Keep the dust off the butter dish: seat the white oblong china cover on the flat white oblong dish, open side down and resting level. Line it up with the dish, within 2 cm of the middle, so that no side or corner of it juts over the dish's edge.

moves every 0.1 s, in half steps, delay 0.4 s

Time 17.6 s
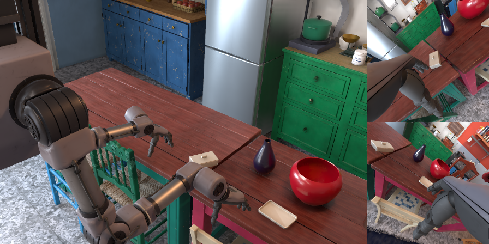C532 R538727472500600500573500569096t515488623i526605624m505606625r484606622l460602603e455682409 L477734572500600500427500431096t515512623i526395624m505394625r484394622l460398603e403672500

hold
R504496501 L503494503
R512492504499498498500 L505484509
R527482510499492496500 L513464519501498502500
R543472515499486496500 L520444527
R559460518496478493500 L527422535501496502500
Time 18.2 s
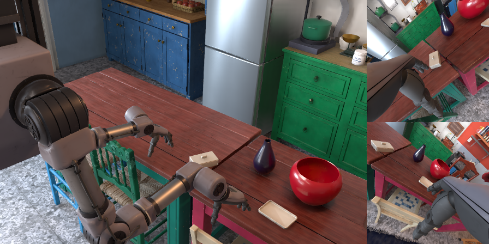C532 R538726472500600500573500569096t515488623i526605624m505606625r484606622l460602603e455682409 L477734572500600500427500431096t515512623i526395624m505394625r484394622l460398603e403672500

R566456520495472491500 L526410538501496502500
R567454523494470489500 L524400540501496502500
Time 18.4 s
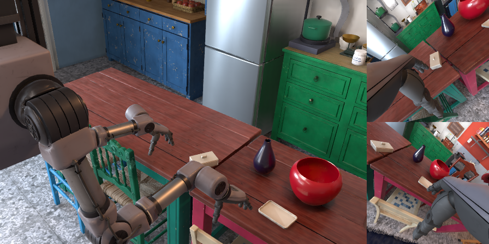C532 R541725473501600499571500571096t515488623i526605624m505606625r484606622l460602603e457681410 L478731574499600500428500431096t515512623i526395624m505394625r484394622l460398603e405671501

R562456521494470489500 L522400535499496503500
R560458520496468489500 L520396533499496503500
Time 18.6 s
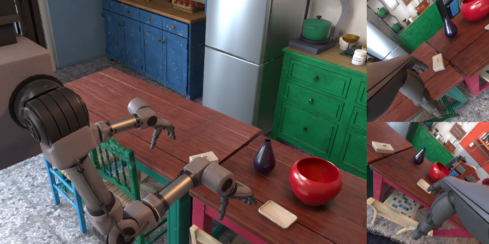C532 R547721474504600498565499576096t515488623i526605624m505606625r484606622l460602603e464680412 L481723577499600500429499430096t515512623i526395624m505394625r484394622l460398603e408669504

R562460519496468489500 L516396528501496502500
R563462518494468487500 L512396523501496502500
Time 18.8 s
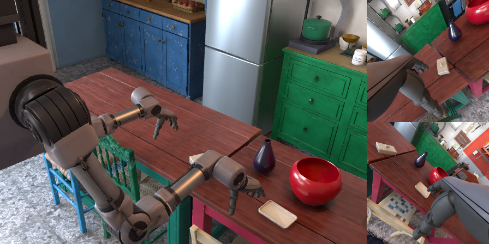C532 R555716477508600497556499583096t515488623i526605624m505606625r484606622l460602603e471677414 L484712582498600501430499429096t515512623i526395624m505394625r484394622l460398603e411666507

R564460520494468489500 L510392522499494503500
R564462520497472491500 L506394519
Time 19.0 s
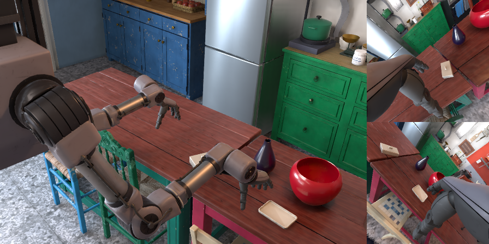C532 R562711479512599496545498589096t515488623i526605624m505606625r484606622l460602603e478673417 L486701585497600500431498428096t515512623i526395624m505394625r484394622l460398603e415662511

R562466521497476491500 L503396514498496501500
R552478516497482492500 L501410508498496501500
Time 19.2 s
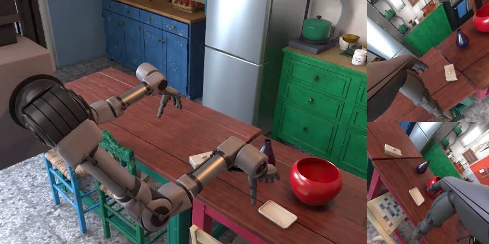C532 R569707481517598495534498594096t515488623i526605624m505606625r484606622l460602603e485669420 L487689588497600501432498427096t515512623i526395624m505394625r484394622l460398603e418658513

R542488513498488494500 L500426506
R528494507499494496500 L499448503500498500500
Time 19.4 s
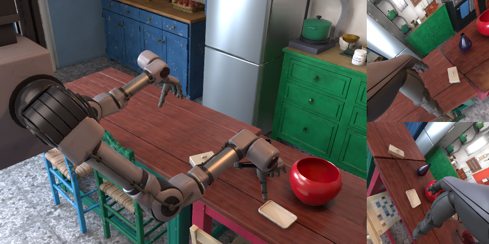C532 R576703483521598496523499597096t515488623i526605624m505606625r484606622l460602603e492663424 L488678590496600500434498425096t515512623i526395624m505394625r484394622l460398603e421653516

R517498507499496498500 L496466501
L498484501
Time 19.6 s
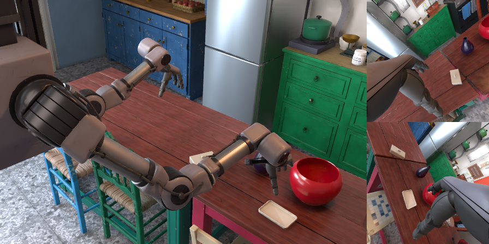C532 R582700485524597497516499599096t515488623i526605624m505606625r484606622l460602603e497657428 L488667591496600499435497424096t515512623i526395624m505394625r484394622l460398603e424649519

R503500501 L500494500
hold
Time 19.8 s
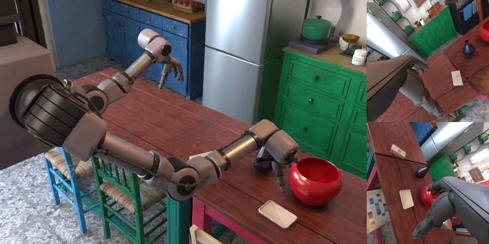C532 R585699486525597497513500599096t515488623i526605624m505606625r484606622l460602603e499654431 L488661591496600499435497424096t515512623i526395624m505394625r484394622l460398603e425647520

L500500500
hold
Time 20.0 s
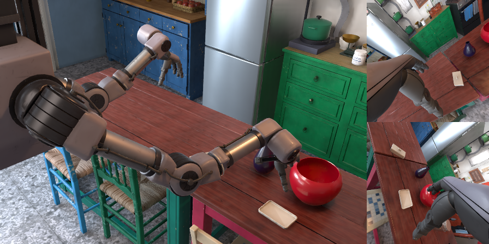C532 R586699487526597497512500599096t515488623i526605624m505606625r484606622l460602603e500652431 L488659591496600499436497424096t515512623i526395624m505394625r484394622l460398603e425646521

B501501504
B504505515
B508510530
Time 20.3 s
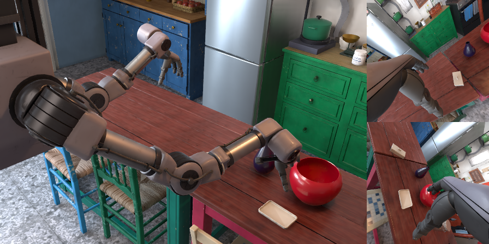C532 R587699487526597497512500599096t515488623i526605624m505606625r484606622l460602603e500652432 L488659591496600499435497424096t515512623i526395624m505394625r484394622l460398603e425646521

B513516544
B516520556
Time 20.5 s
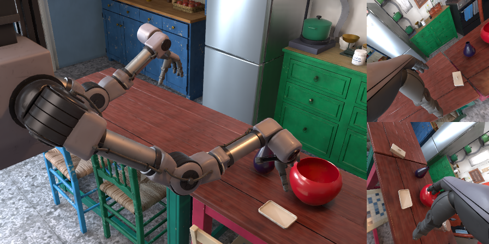C532 R586699487526597497512500599096t515488623i526605624m505606625r484606622l460602603e500652432 L488659592496600499436497423096t515512623i526395624m505394625r484394622l460398603e425646521

B518523564
B519525571
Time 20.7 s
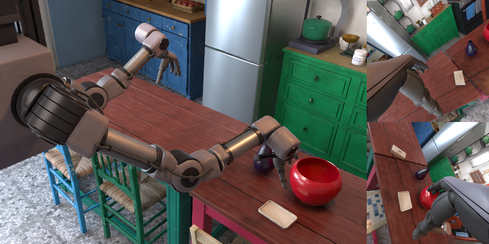C532 R584699497526597498508500600096t515488623i526605624m505606625r484606622l460602603e500652439 L481659598496600499439497421096t515512623i526395624m505394625r484394622l460398603e422646524

B519526573
B519526572
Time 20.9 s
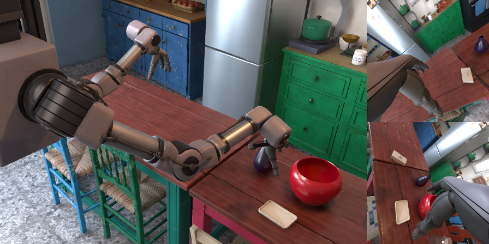C532 R579699518526597500500500600096t515488623i526605624m505606625r484606622l460602603e500652453 L468659610496600499445497416096t515512623i526395624m505394625r484394622l460398603e415646532

B519525569
B517522562
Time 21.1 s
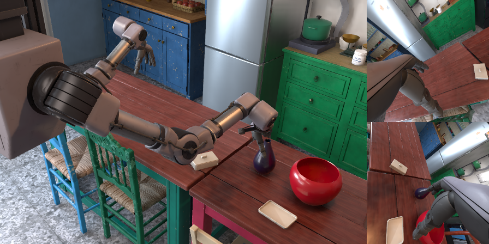C532 R569699544526597503489500599096t515488623i526605624m505606625r484606622l460602603e497652471 L449659624497600499455497411096t515512623i526395624m505394625r484394622l460398603e404646541

B514518552
B510514539
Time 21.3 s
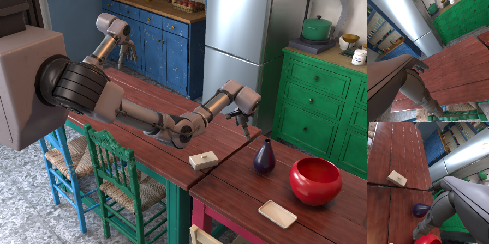C532 R556699570525597506478500598096t515488623i526605624m505606625r484606622l460602603e493652489 L428659636497600498465497406096t515512623i526395624m505394625r484394622l460398603e392646548

B507509526
B503504511
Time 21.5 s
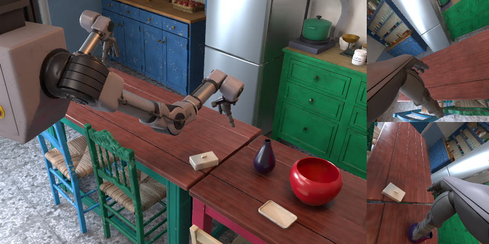C532 R541699592525597508469500595096t515488623i526605624m505606625r484606622l460602603e487652505 L408659645497600498474497403096t515512623i526395624m505394625r484394622l460398603e381646554

hold
hold
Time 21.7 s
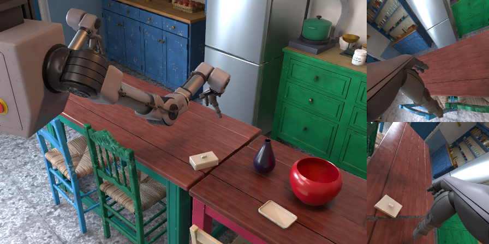C532 R531699605524597509463500593096t515488623i526605624m505606625r484606622l460602603e482652515 L394659649497600498480497402096t515512623i526395624m505394625r484394622l460398603e374646557

hold
hold
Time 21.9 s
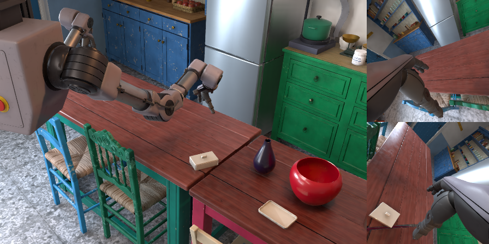C532 R527699609524597510461500592096t515488623i526605624m505606625r484606622l460602603e480652519 L389659651497600498482497402096t515512623i526395624m505394625r484394622l460398603e371646558

hold
hold
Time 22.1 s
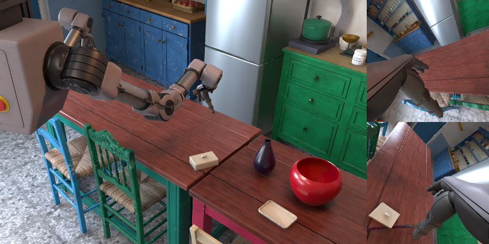C532 R528699608524597510461500592096t515488623i526605624m505606625r484606622l460602603e481652518 L390659650497600497482497402096t515512623i526395624m505394625r484394622l460398603e371646558

R500504500 L500504500
R500512500e500512500 L500512500e500512500
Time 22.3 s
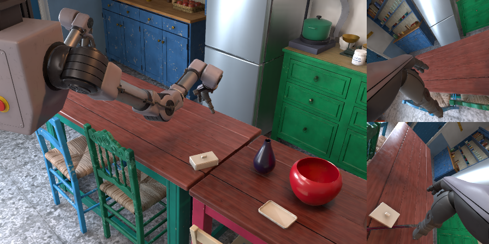C532 R528699609524597510461500592096t515488623i526605624m505606625r484606622l460602603e481652518 L390659650497600498482497402096t515512623i526395624m505394625r484394622l460398603e371646558

R500522500e500524500 L500522500e500524500
R500532500e500534500 L500532500e500534500
R500538500e500540500 L500538500e500538500
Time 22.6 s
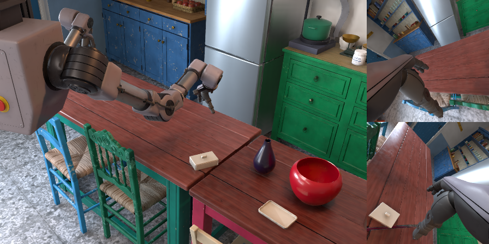C532 R528700609524597510461500592096t515488623i526605624m505606625r484606622l460602603e481652518 L390659650497600498482497402096t515512623i526395624m505394625r484394622l460398603e371646558

R500546500e500542500 L500546500e499544498
R500554500e498542501 L499554498e499546496
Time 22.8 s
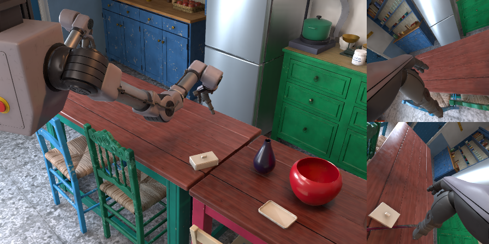C532 R528702609524597510461500592096t515488623i526605624m505606625r484606622l460602603e481655518 L390662650497600498482497402096t515512623i526395624m505394625r484394622l460398603e371648558

R500548500e498542501 L500550500e499546498
R500542500e500542500 L500542500e500542500
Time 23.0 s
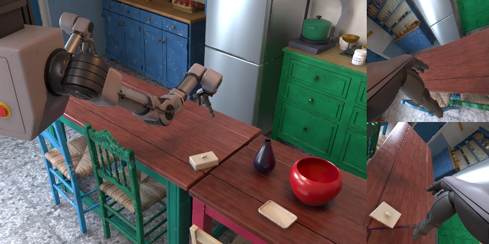C532 R528706609524597510461500592096t515488623i526605624m505606625r484606622l460602603e481659518 L390666651497600498482497402096t515512623i526395624m505394625r484394622l460398603e371653558

R500538500e500542500 L501538502e501540502
R500542500e500542500 L500542500e500542500
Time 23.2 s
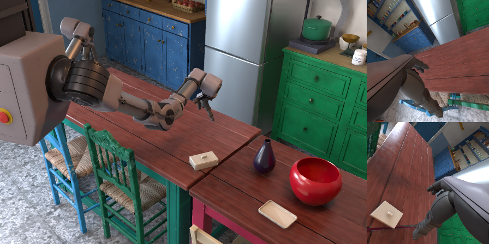C532 R528712609524597510461500592096t515488623i526605624m505606625r484606622l460602603e480664518 L390672650497600498482497402096t515512623i526395624m505394625r484394622l460398603e371658557

R500542500e500542500 L500542500e500542500
R500544500e500542500 L500544500e500544500
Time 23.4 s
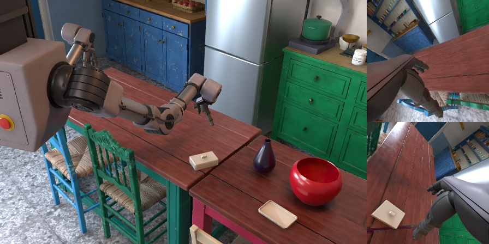C532 R528717609524597510461500592096t515488623i526605624m505606625r484606622l460602603e480668518 L390676650497600497482497402096t515512623i526395624m505394625r484394622l460398603e371662557

R500540500e500542500 L500540500e500542500
R500542500e500542500 L500540500e500540500
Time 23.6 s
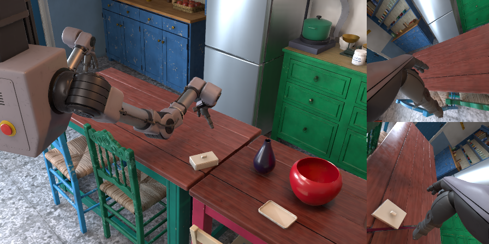C532 R528721609524597510461500592096t515488623i526605624m505606625r484606622l460602603e480673518 L390681650497600498482497402096t515512623i526395624m505394625r484394622l460398603e371667557

R500544500e500542500 L500544500e500542500
R500542500e500542500 L500542500e500542500
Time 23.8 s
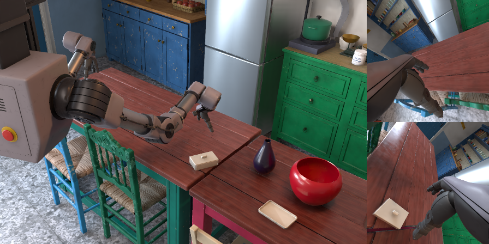C532 R528726609524597510461500592096t515488623i526605624m505606625r484606622l460602603e480677518 L390686650497600498482497402096t515512623i526395624m505394625r484394622l460398603e371672557

R500540500e500542500 L500540500e500542500
R500542500e500542500 L500542500e500542500
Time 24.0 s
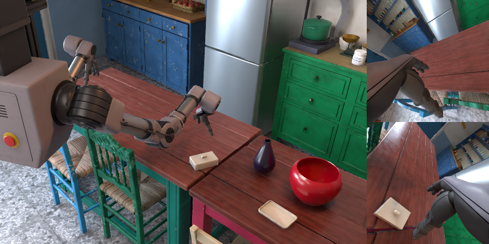C532 R528731609524597510461500592096t515488623i526605624m505606625r484606622l460602603e480682518 L390690650497600498482497402096t515512623i526395624m505394625r484394622l460398603e371676557

R500538500e500540500 L500540500e500540500
R500540500e500542500 L500540500e500542500
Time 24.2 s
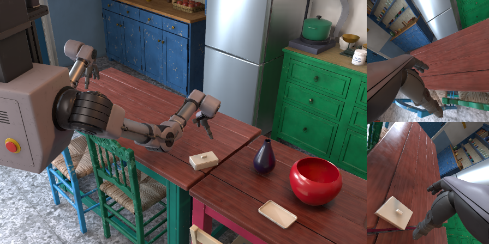C532 R528735609524597510461500592096t515488623i526605624m505606625r484606622l460602603e480686518 L390695650497600497482497402096t515512623i526395624m505394625r484394622l460398603e371681557

R500542500e500542500 L500542500e500542500
R500542500e500542500 L500540500e500542500
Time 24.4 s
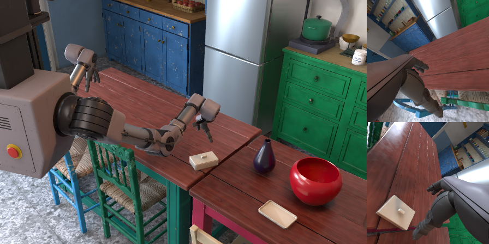C532 R528740609524597510461500592096t515488623i526605624m505606625r484606622l460602603e480691518 L390699650497600498482497402096t515512623i526395624m505394625r484394622l460398603e371685557

R500540500e500542500 L500540500e500540500
R500540500e500542500 L500540500e500542500
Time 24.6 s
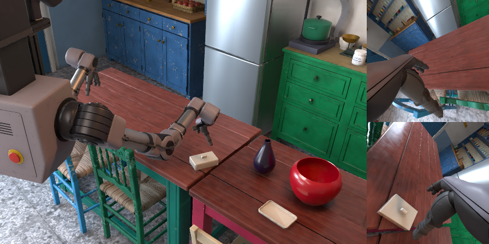C532 R528744609524597510461500592096t515488623i526605624m505606625r484606622l460602603e480696518 L390704650497600498482497402096t515512623i526395624m505394625r484394622l460398603e371690557

R500540500e500540500 L500542500e500542500
R500540500e500540500 L500540500e500540500
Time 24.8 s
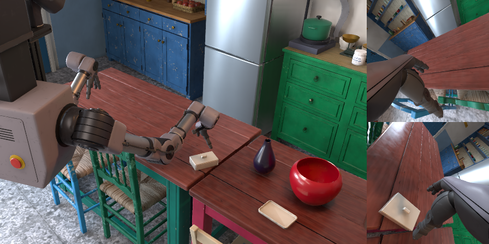C532 R528749609524597510461500592096t515488623i526605624m505606625r484606622l460602603e480700518 L390708650497600498482497402096t515512623i526395624m505394625r484394622l460398603e371694557

R500536500e500540500 L500536500e501538502
R500528500e502542499 L500528500e501536504
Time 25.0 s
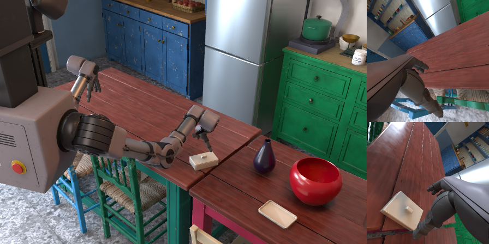C532 R528753609524597510461500592096t515488623i526605624m505606625r484606622l460602603e480705518 L390713650497600498482497402096t515512623i526395624m505394625r484394622l460398603e371699557

R500518500e502528499 L500518500e501524504
hold
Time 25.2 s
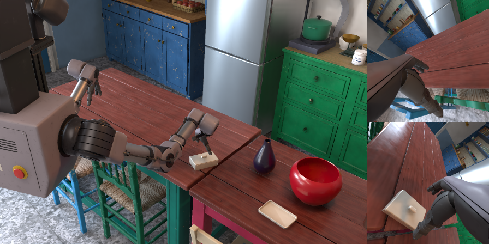C532 R528758609524597510461500592096t515488623i526605624m505606625r484606622l460602603e480709518 L390717650497600498482497402096t515512623i526395624m505394625r484394622l460398603e371703557

hold
R500512500
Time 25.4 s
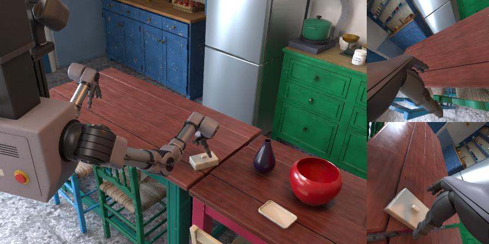C532 R528761609524597510461500592096t515488623i526605624m505606625r484606622l460602603e481714518 L390720650497600498482497402096t515512623i526395624m505394625r484394622l460398603e371707558

R500524500
R499538498
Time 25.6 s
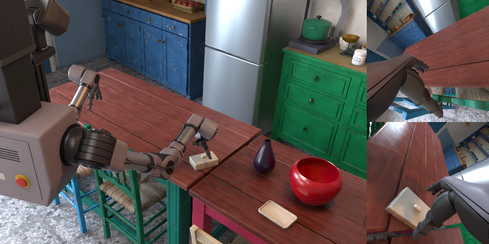C532 R528762609524597510461500592096t515488623i526605624m505606625r484606622l460602603e481715518 L390721650497600498482497402096t515512623i526395624m505394625r484394622l460398603e371708558

R500548500
R500548500
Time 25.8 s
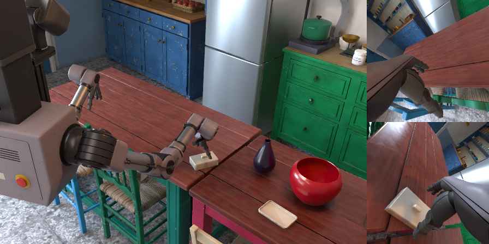C532 R528763609524597510461500592096t515488623i526605624m505606625r484606622l460602603e481715518 L390721651497600498482497402096t515512623i526395624m505394625r484394622l460398603e371708558

R500540500t500502501i500499501m500498500r500498500l500499501
R500528500t500503501m500499500r500497500l500498501
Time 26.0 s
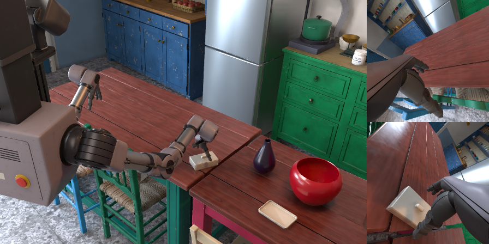C532 R528766609524597510461500592096t515488623i526605624m505606625r484606622l460602603e480715518 L390721650497600498482497402096t515512623i526395624m505394625r484394622l460398603e371708558

R500520500t500513503i500494502m500496501
R500510500t500501500i500499500m500498500
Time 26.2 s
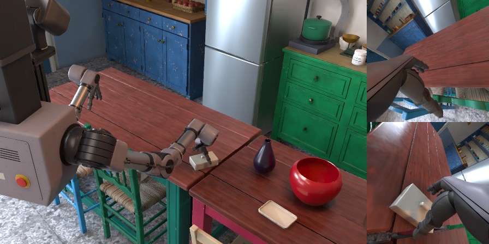C532 R528772609524597510461500592096t515488623i526605624m505606625r484606622l460602603e480714519 L390721650497600498482497402096t515512623i526395624m505394625r484394622l460398603e371708558

hold
hold
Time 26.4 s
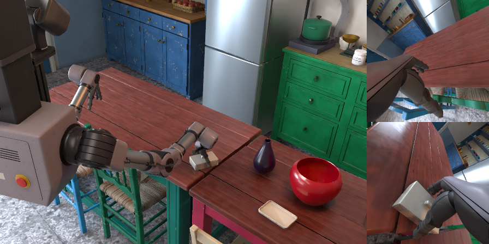C532 R528775608524597510461500592096t515490624i526603625m505605625r484604622l461601604e480713520 L390721650497600498482497402096t515512623i526395624m505394625r484394622l460398603e371708558

Rt500502500m500499500r500498500l500501500
Rt500507501i500500499m500495500r500495500l500498501
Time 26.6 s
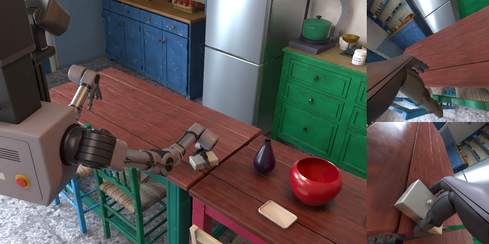C532 R528776609524597510461500592090t515496625i525600626m505603626r484603622l461600604e480713521 L390721650497600498482497402096t515512623i526395624m505394625r484394622l460398603e371708558

Rt500510501i500497499m500492500r501492500l501495502
Rt500510500i501505499m500490500r501490500l501494503
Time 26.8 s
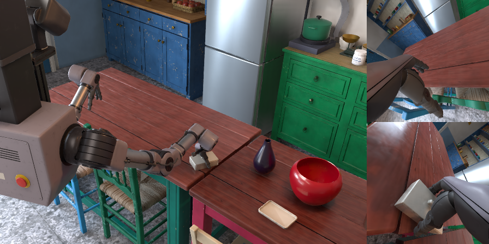C532 R528776609524597510461500592094t515491624i525599627m505603625r484603622l461600604e480713520 L390721650497600498482497402096t515512623i526395624m505394625r484394622l460398603e371708558

Rt500510500i501507498m500490500r501490500l501494503
Rt500498500m500490500r501490500l501495502
R499500503t500506500i500495501m500501500r500501500l500499500
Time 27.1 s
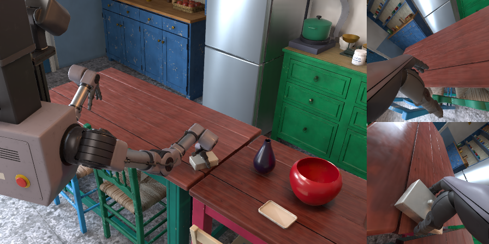C532 R528776609524597510461500592087t515496625i525597627m505600625r485599622l461598605e480713520 L390721650497600498482497402096t515512623i526395624m505394625r484394622l460398603e371708558

Rt501523500i499486503m500499500r500504500
R500500500t502538495i499480502m500495499r500504500
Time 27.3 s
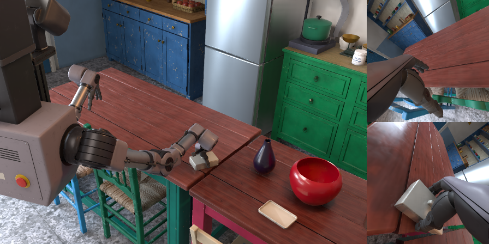C532 R528776608524597510461500592079t515503625i525601626m505593625r485593622l462593608e480713520 L390721650497600498482497402096t515512623i526395624m505394625r484394622l460398603e371708558

Rt502539494i499482501m500492499r500497500
Rt504540493i499483500m500492499r500495500l499503499
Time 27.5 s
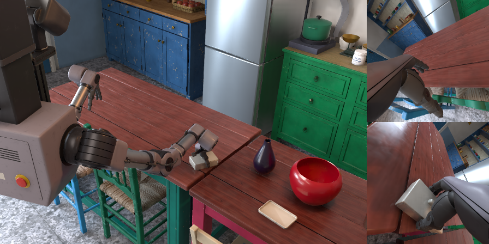C532 R528776608524597510461500592079t515501625i526602625m505589625r486588622l463590609e480713521 L390721650497600498482497402096t515512623i526395624m505394625r484394622l460398603e371708558

Rr500495500l499502499
Ri499485500m500491499r500495500
